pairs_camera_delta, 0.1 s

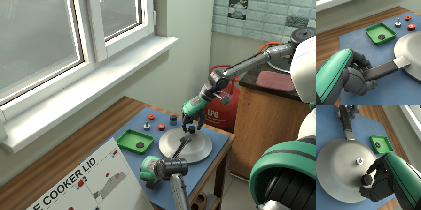R 137 93 1196, 4 82 57, -96 18 -20, 22, tips 16 21 124, 15 73 125, 7 44 74, -10 40 66, -22 39 59. L 5 234 1035, 22 55 81, 84 32 -44, 26, tips 16 -25 124, 21 -66 126, 5 -66 125, -12 -66 122, -27 -65 109. Base. Camera 819, -3 -83 -56

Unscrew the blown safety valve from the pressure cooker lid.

R: position x=+0 y=+1 z=-1 rotation rx=+0.5 ry=+13.5 rz=+9.0 grip=-1 thumb thumb_x=+0 thumb_y=+0 thumb_z=+0 index index_x=+0 index_y=+0 index_z=+0 middle middle_x=+0 middle_y=+0 middle_z=+0 ring ring_x=+0 ring_y=+0 ring_z=+0 little little_x=+0 little_y=+1 little_z=+0 | L: position x=+0 y=+0 z=+0 rotation rx=+0.0 ry=-0.1 rz=-0.1 grip=-15 thumb thumb_x=+1 thumb_y=-32 thumb_z=-12 index index_x=-1 index_y=+16 index_z=-5 middle middle_x=+0 middle_y=+8 middle_z=-3 ring ring_x=+0 ring_y=+4 ring_z=-1 little little_x=+0 little_y=+1 little_z=+0 | base forward=+0 left=+0 turn_left=+0.0
